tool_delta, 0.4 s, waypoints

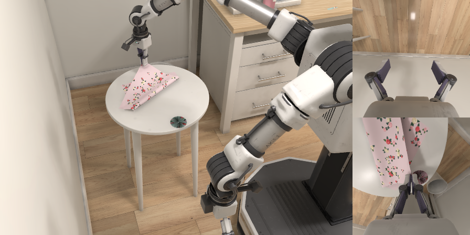R -142 953 1340, 3 100 -3, -79 4 61, 1. L 108 860 494, 0 100 0, 29 0 -96, 96. Camera 1662, 0 70 72, 100 0 0

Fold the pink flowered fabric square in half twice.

R454519499499501537501 L500500500
